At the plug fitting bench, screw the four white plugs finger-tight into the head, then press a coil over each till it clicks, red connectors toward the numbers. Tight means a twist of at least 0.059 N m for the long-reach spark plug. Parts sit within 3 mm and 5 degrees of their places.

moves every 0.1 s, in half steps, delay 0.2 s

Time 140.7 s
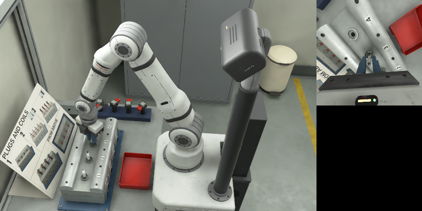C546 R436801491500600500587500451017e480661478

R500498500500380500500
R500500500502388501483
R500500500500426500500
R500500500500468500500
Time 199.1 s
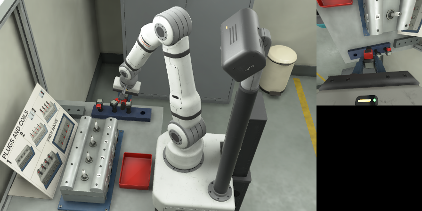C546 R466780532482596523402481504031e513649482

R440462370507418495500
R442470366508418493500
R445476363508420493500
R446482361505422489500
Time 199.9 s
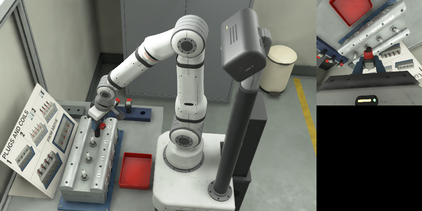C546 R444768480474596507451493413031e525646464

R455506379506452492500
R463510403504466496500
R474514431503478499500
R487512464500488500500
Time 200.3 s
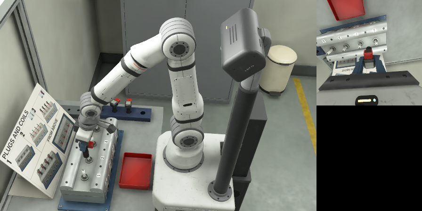C546 R435768455479598502486499401031e516647461

R495506487
hold
R500500500
hold
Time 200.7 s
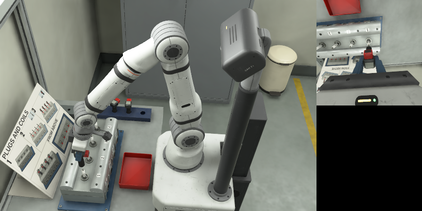C546 R432770449479598501493500400031e511648459

hold
hold
hold
R500518500
R500534500
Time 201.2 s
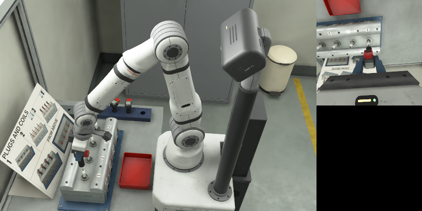C546 R432770449479598501493500400031e510648459

R500542500
R500536500
R502534501
R500534500
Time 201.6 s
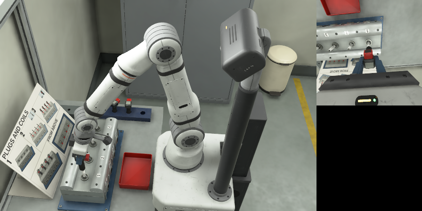C546 R432777449479598501493500400031e506649458

R500542500
R500550500
R500548500
R500538500
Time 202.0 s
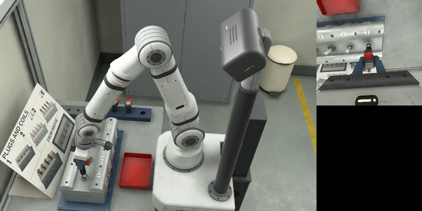C546 R432785449479598501493500400031e499651457

R500528500
R500520500
R498512499
hold
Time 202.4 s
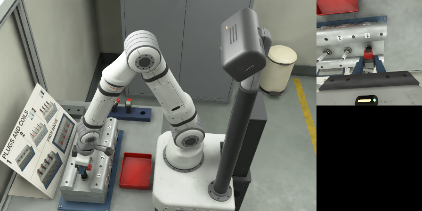C546 R433792449479598501493500400032e491654456

hold
R498506499
R500502500
R500498500
R500496500
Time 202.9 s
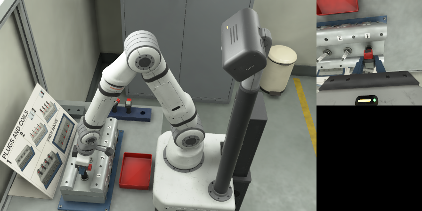C546 R433792449479598501493500400031e491654456

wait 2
R500502500
R500508500
R498510499
hold
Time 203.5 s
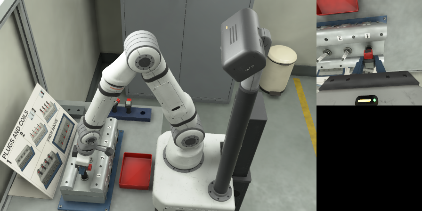C546 R433792449479598501493500400031e491654456

R498512499
R498512499500500500514
R498512499500500500512
hold
R500506500
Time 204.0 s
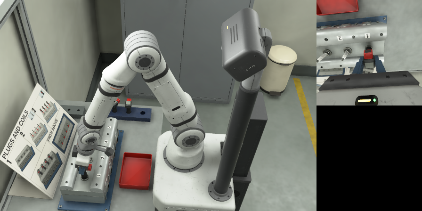C546 R433792449479598501493500400034e491654456

hold
hold
hold
R504478500
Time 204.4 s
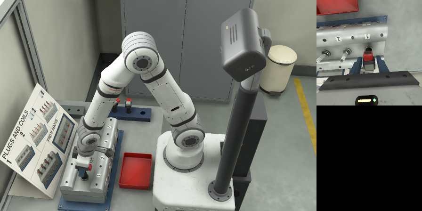C546 R432794449479598501493500400043e489655455

R511454501
R519424503
R525412512502496501500
R531424551504486502500
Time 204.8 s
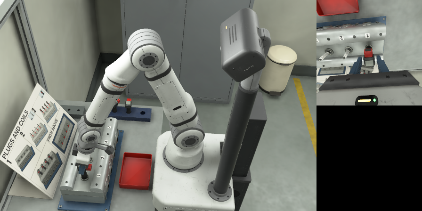C546 R434788449479598501493500400043e494653456

R538450595505476503500
R539470624509466504500
R537480632517460506500
R536486634523456507500
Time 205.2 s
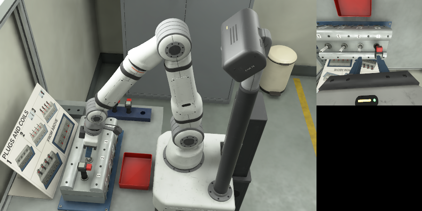C546 R440774461477597501504502400043e513647461

R533492635529454505500
R532498639531452500500
R531504640534450495500
R529512639532448489500
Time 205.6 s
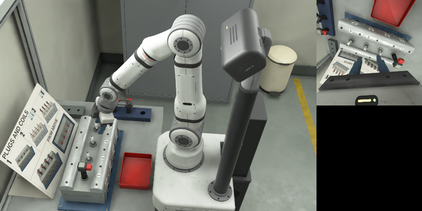C546 R447772487471595507534517408043e523646465

R529520639531446487500
R530532638529446483500
R532544632525446481500
R534558624516448477500
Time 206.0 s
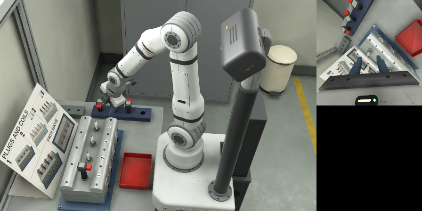C546 R453774515473595516566531432043e519647470

R538568617505448471500
R541576610494450468500
R545582603487454467500
R546584592485460472500
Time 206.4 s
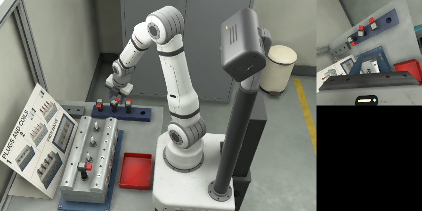C546 R459786538483597515590522463043e508652487

R540582580484468479500
R531570558489476486500
R521554539495484493500
R511530519
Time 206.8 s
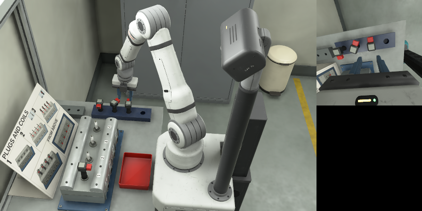C546 R468801556498600501599503487043e498664510

R505512507
hold
R498502499
hold
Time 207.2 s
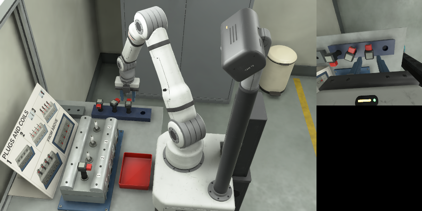C546 R470807559499600499600501492043e496670518

hold
hold
R501512503501498498500
R500528504
R499544502
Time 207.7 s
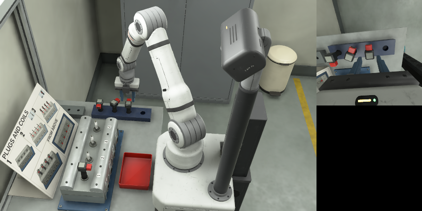C546 R469807559499600500600501491043e496670518

R499548502
R500542500
R500532500
R500516500
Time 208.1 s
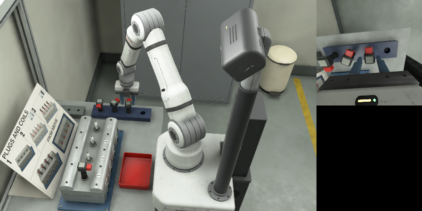C546 R469815560500600500600500492043e493674522

R501506498
hold
R501500498500500500460
R500498500500500500460
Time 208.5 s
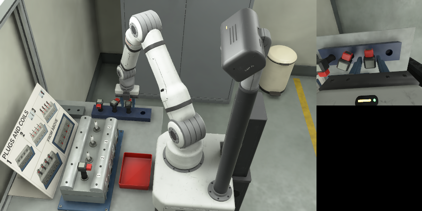C546 R469819560500600500600500492043e492677524

R500498500500500500460
hold
hold
hold
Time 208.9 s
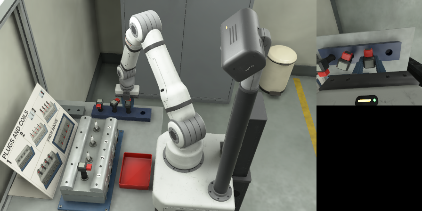C546 R469819560500600500600500492031e492677524

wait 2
R500478500
R500456500
R501436498
R497428492502504501500
R487420473506516505500
R474414449513526511500
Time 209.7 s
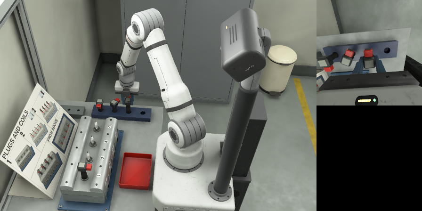C546 R469812560500600500600500492031e494673520

R463410426519538521500
R458410414521546530500
R455414406516552535500
R454420403509556536500
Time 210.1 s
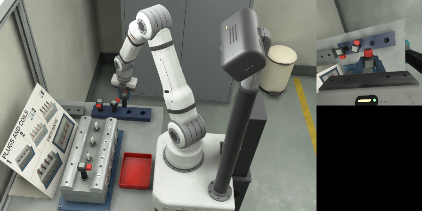C546 R465795551494599509597508476031e500660504

R453426396496558531500
R453430392482560527500
R451438387474560521500
R451446382470560516500
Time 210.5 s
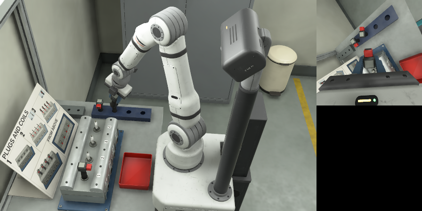C546 R456779531477595522576532444031e511649480

R452458376467560508500
R451468373464560500500
R455482370467558486500
R455494370470554476500
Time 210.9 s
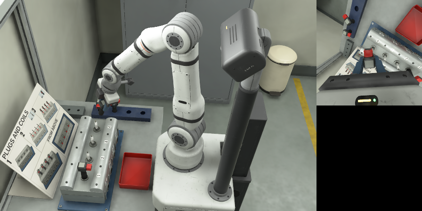C546 R447768508474595515542525413031e521646468

R459506377477546471500
R463514390484538474500
R473522415491526482500
R480524441494518490500
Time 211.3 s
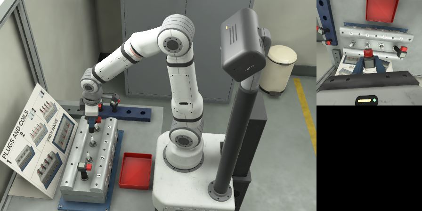C546 R438766483491600504507504400031e514647466

R490518471
R494508490
R498502499500500500500
R500500500
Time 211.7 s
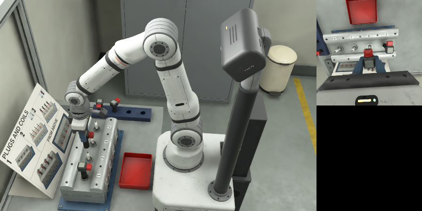C546 R434770470500600500493500400031e504649465

hold
hold
hold
R502518501
R503536499
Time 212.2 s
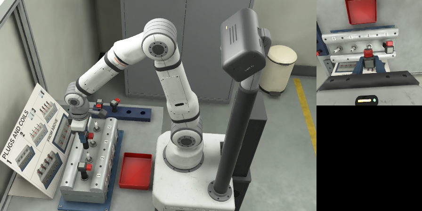C546 R434770470500600500493500400031e503650465

R503542499
R500536500
R502534501
R502536501
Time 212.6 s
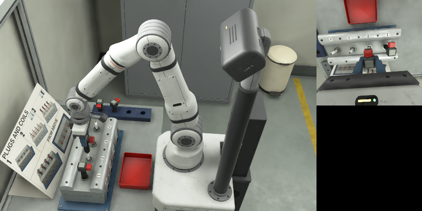C546 R434777470500600500493500400031e499651465

R500544500
R500550500
R500548500
R500538500
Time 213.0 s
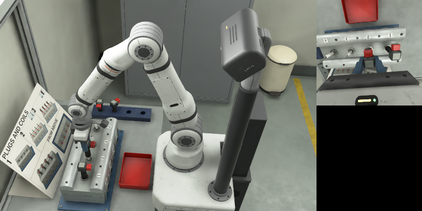C546 R435785470500600500493500400031e493653465

R501528498
R500520500
R502514501
hold
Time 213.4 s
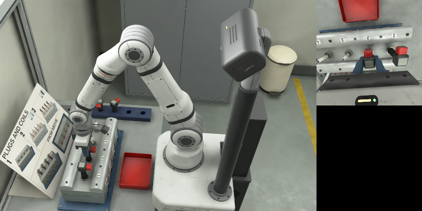C546 R434792470500600500493500400032e486656466

hold
R502508501
R500502500
R500498500
R500496500
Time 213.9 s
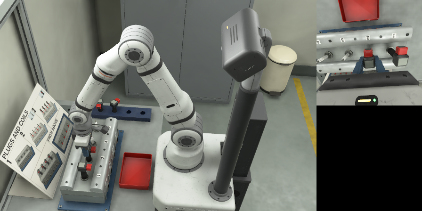C546 R434792470500600500493500400031e486656466

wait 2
R500502500
R500508500
R500510500
hold
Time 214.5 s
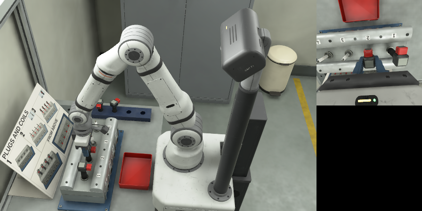C546 R434792470500600500493500400031e486656466

R500512500
R500512500500500500514
R500514500500500500512
hold
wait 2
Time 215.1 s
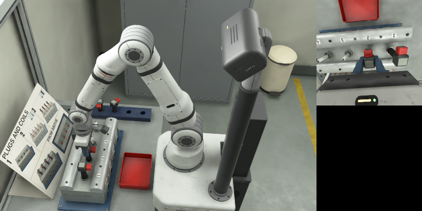C546 R434792470500600500493500400034e486657466

hold
R500498500
hold
hold
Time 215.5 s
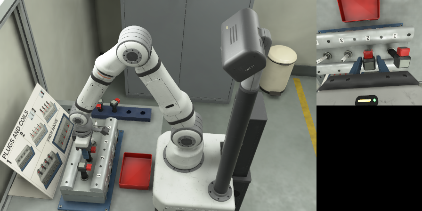C546 R434794470500600500493500400043e485657466

hold
R500476500
R502450501
R503420508
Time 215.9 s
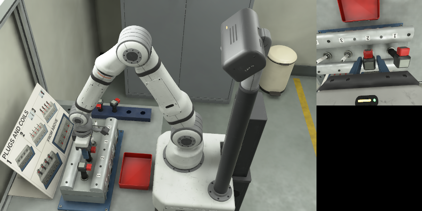C546 R434794470500600500493500400043e485657466

R505412522501496503500
R506430565503486513500
R507460611509474522500
R511482640518466531500
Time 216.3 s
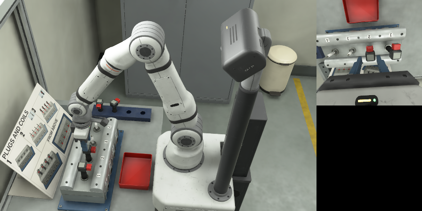C546 R435780471499600500494500400043e496652466

R513492645526462533500
R517498645530458526500
R519506646533456514500
R524516646531454500500
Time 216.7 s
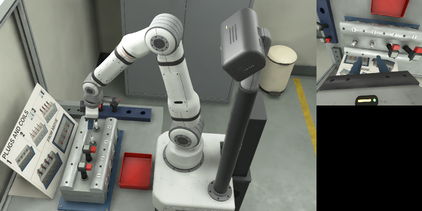C546 R436775496479598507515511402043e508649471

R528526641529456490500
R532538637524456483500
R535552631516456477500
R536570621503458468500
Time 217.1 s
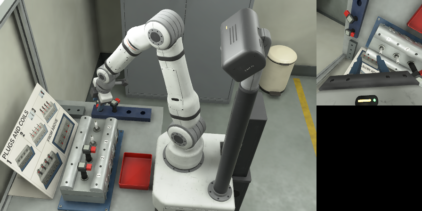C546 R441777524472594518543530415043e506650480

R537584610487460462500
R533592595480466463500
R527592580478472469500
R519580556484480479500
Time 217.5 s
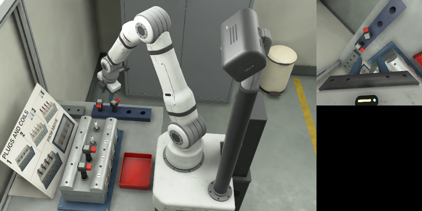C546 R447790548485598514571520433043e496659499

R510562534492486489500
R504534515497492496500
R502514505
hold
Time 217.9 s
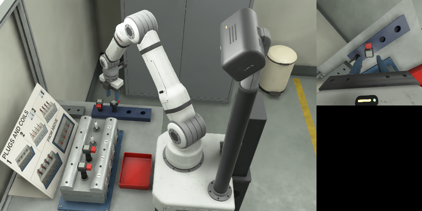C546 R451806561500600500583500444043e487673516

hold
hold
R501512498500502500500
R503528499
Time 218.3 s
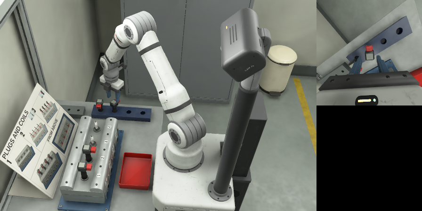C546 R452807561500600500583500445043e487675518

R503544499500502500500
R500548500
R500542500
R500532500
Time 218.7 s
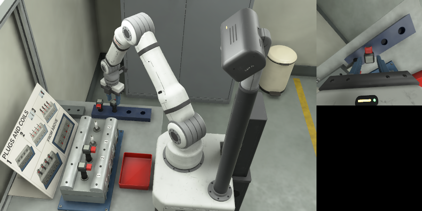C546 R452815561500600500583500444043e484679521

R500516500
hold
hold
R501500498502500501460
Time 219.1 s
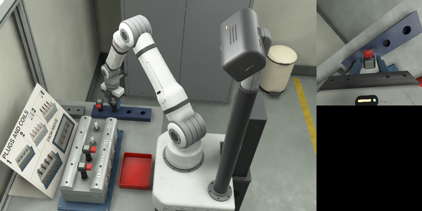C546 R452819561500600500583500444043e483682523

R500500500500500500460
R500500500500500500460
hold
hold
hold
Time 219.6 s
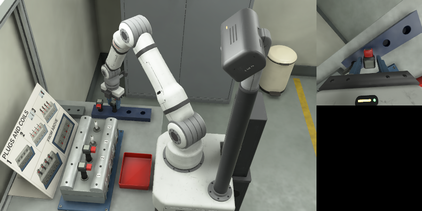C546 R452819561500600500583500444043e483682522

hold
R500500500500500500463
hold
hold
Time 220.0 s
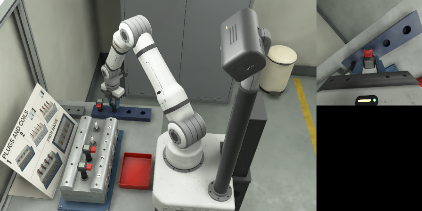C546 R452819561500600500583500444032e483682522

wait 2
R500476500
R500452500
R500430500501502503500
R498420495503506504500
